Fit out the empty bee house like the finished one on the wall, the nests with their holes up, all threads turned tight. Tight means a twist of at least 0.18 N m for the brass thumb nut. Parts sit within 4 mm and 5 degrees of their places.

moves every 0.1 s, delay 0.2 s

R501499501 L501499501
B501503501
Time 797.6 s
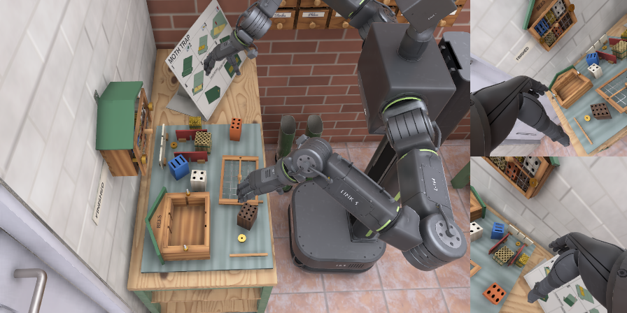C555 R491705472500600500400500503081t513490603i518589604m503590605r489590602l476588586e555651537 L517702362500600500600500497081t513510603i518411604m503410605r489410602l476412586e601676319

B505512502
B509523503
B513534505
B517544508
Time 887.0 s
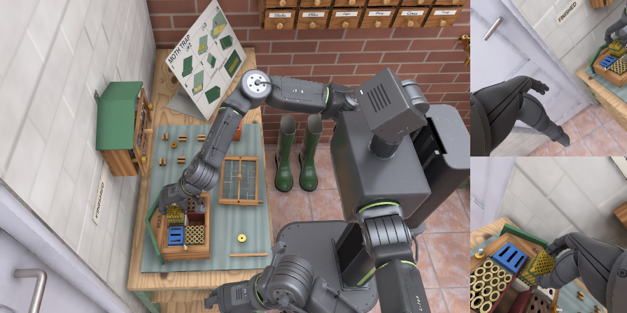C555 R456750372500600500400500496039t513513605i520564606m505564605r491535547l482535543e514691440 L500702297500600500600500504081t513511603i520411604m506410605r492466556l482467550e584688263

hold
R501508502
R501517502499500501500
R502525501
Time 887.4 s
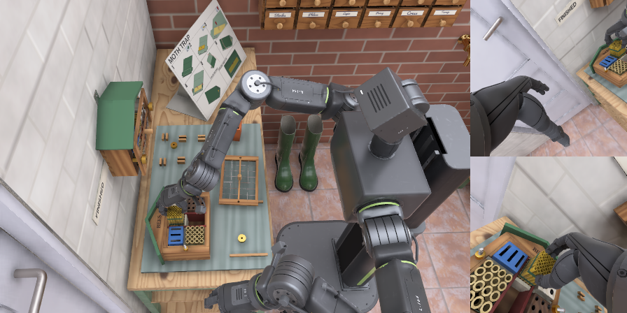C555 R456751372500600500400500496039t513513605i520564606m505564605r491535547l482535543e514692440 L500702297500600500600500504081t513511603i520411604m506410605r492466556l482467550e584688263

R502527501e497512495
R502524500
R501519501t500514498i499492499m501493498r500501500
R501512501t500505500i500497500m500498500
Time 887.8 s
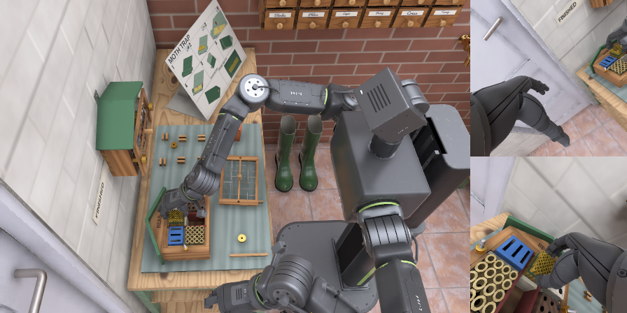C555 R456759372499600499400499496039t513513605i520564606m505564605r491535547l482535543e513696440 L500702297500600500600500504081t513511603i520411604m506410605r492466556l482467550e584688263

R501507502t500499500i500501500m500501500r500499500
Rt500499500m499501500r500499500
Rt500499500i500502500m500502500
Rt500498500i500503500m500502500
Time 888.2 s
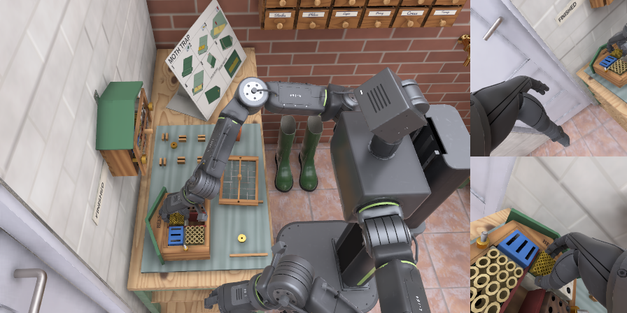C555 R456763372499600499400499496043t512511605i520566606m505566606r492535547l482535543e513697440 L500702297500600500600500504081t513511603i520411604m506410605r492466556l482467550e584688263

Rt500497500i500504500m500504500
hold
Rt500499500r500499503l500500502
R502493503t500501500l500499502
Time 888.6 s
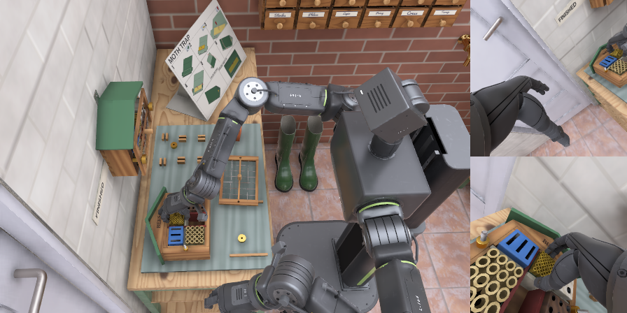C555 R456763372499600499400499496048t512508605i520569606m505569606r492535547l482535543e513697440 L500702297500600500600500504081t513511603i520411604m506410605r492466556l482467550e584688263

R504481508r500501504l501498503
R510471520500498500500t500498500i500503500m500503500r500500504l500499504
R517468535500495500500
R524471548500489500500t500494500i500506500m500506500r500499503l500500503e513477560
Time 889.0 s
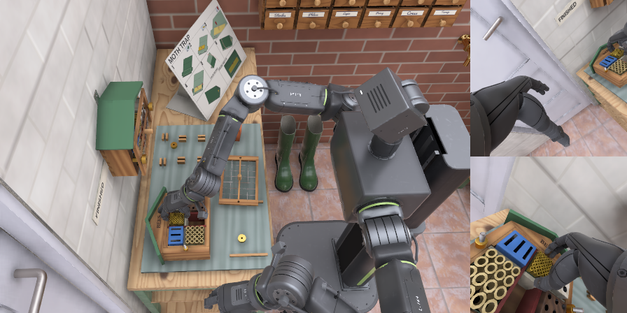C555 R457758375499600499400499495050t512508605i520570606m505570605r492534552l482533546e513695443 L500702297500600500600500504081t513511603i520411604m506410605r492466556l482467550e584688263

R528479557500481499500r500500502e519482571
R530487562500475499500t501495500i500505500m500505500r500500502e525490577
R531493563500471499500t501495500i500504500m500504500l500500501e531498579
R532496564500470499500t500496500m500504500
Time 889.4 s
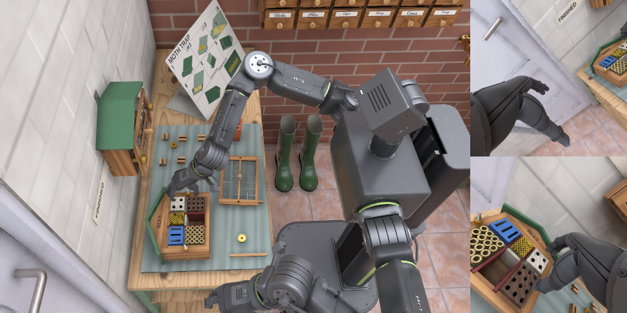C555 R463751389499600499402499482060t512503605i520576606m505576606r492534555l482533549e517689458 L500702297500600500600500504081t513511603i520411604m506410605r492466556l482467550e584688263

R532498564500470500500
R532499564500470500500
R532500564500470500500
R531500564500469499500
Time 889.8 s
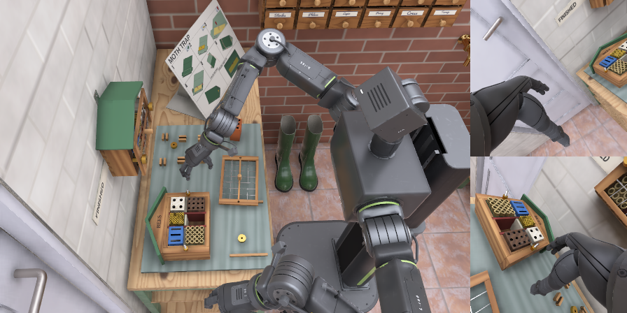C555 R475750412499600499415499447069t512498605i520579606m505580606r492534555l482533550e532691489 L500702297500600500600500504081t513511603i520411604m506410605r492466556l482467550e584688263

R531500564500469499500
R531499563500469499500
R531500563500470500500
R531501563500470500500
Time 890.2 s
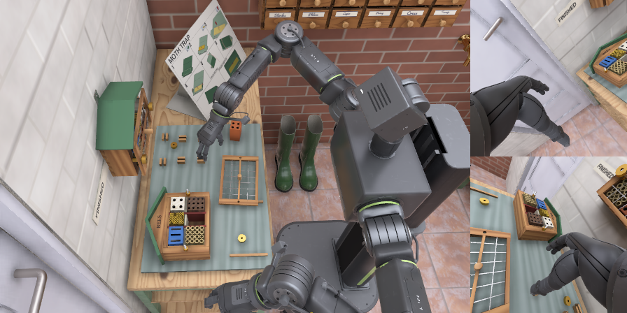C555 R485750433500600500438500421069t512498605i520579606m505580606r492534555l482533550e549698506 L500702297500600500600500504081t513511603i520411604m506410605r492466556l482467550e584688263

R531503563500469500500
R531506563500471499500
R530510562500475499500
R527516553500482499500
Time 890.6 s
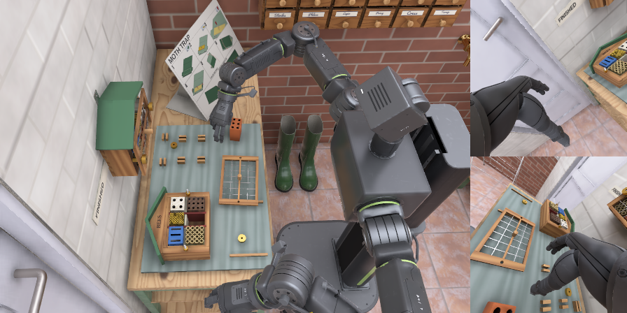C555 R495751453499600500468499405069t512498605i520579606m505580606r492534555l482533550e564705514 L500702297500600500600500504081t513511603i520411604m506410605r492466556l482467550e584688263

R520521540500489500500
R513520525
R507513513
hold
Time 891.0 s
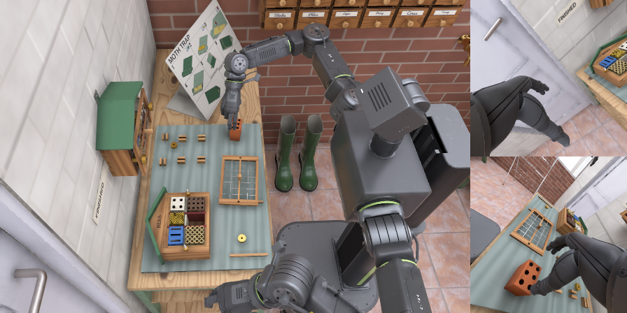C555 R502757468500600499484499401069t512498605i520579606m505580606r492534555l482533550e572709516 L500702297500600500600500504081t513511603i520411604m506410605r492466556l482467550e584688263

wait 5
R501500499
hold
R501500499
hold
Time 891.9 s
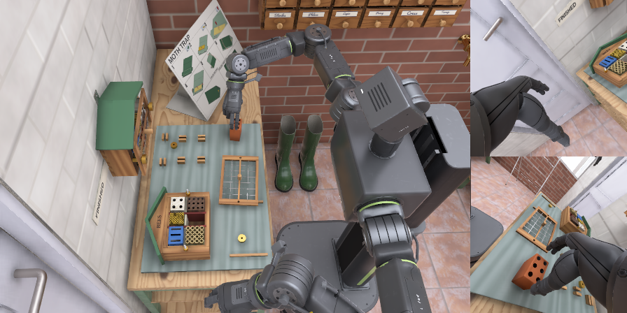C555 R502758469500600500484500401069t512498605i520579606m505580606r492534555l482533550e573709516 L500702297500600500600500504081t513511603i520411604m506410605r492466556l482467550e584688263

hold
R501507500
R500515499501500500500t500501500i500499500m500498500
R500519500t500503500i500497500m500495500
R501519500t500503500
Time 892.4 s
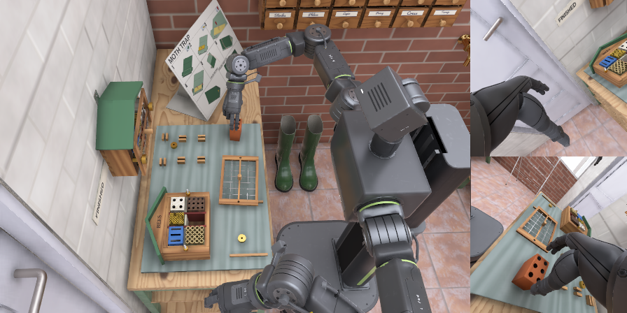C555 R502760469500600500484500401068t512499605i520579606m505580606r492534555l482533550e573709516 L500702297500600500600500504081t513511603i520411604m506410605r492466556l482467550e584688263

R501513500500500500500t500503500i500497500m500495500
Rt500503500i500497500m500495500
Rt500503500m500495500
R501501500t500503500i500497500m500495500
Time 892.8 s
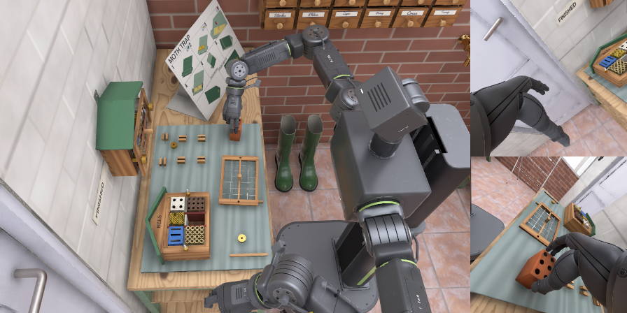C555 R502766469500600500484500401059t513502605i520575606m505573606r492534555l482533550e572710516 L500702297500600500600500504081t513511603i520411604m506410605r492466556l482467550e584688263

R501500500t500503500m500495500
Rt500503500i500497500m501500500
Rt500498500i500497500
hold
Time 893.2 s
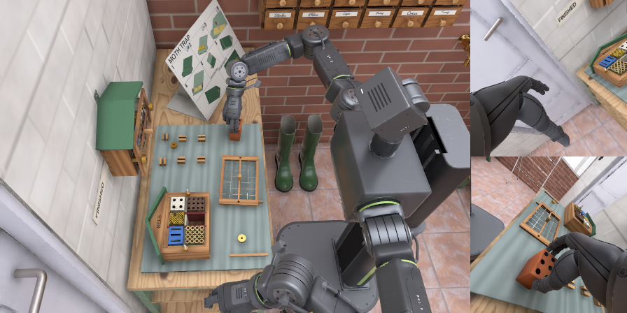C555 R502766469500600500484500401054t513504605i520572606m505571606r492534555l482533550e572710516 L500702297500600500600500504081t513511603i520411604m506410605r492466556l482467550e584688263

Ri500497500
Rt500506500i500499500m499496499
Rt500514500i500496500m499493499r500500498l501500498
Rt501519498i499493499m500491498
Ri499492499r500500497
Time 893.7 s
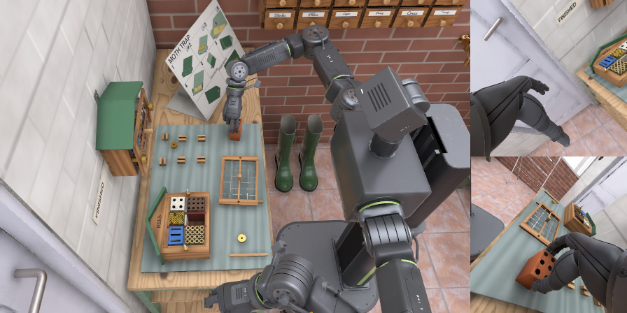C555 R502766469500600500484500401054t513503605i520570606m506571605r492534555l482533550e572710516 L500702297500600500600500504081t513511603i520411604m506410605r492466556l482467550e584688263

Rt501518498i499490499m500490498l500500498
Rr500500498
Rr500500498l500500498
R501497499i500491499r500500498l501501498
R501484498
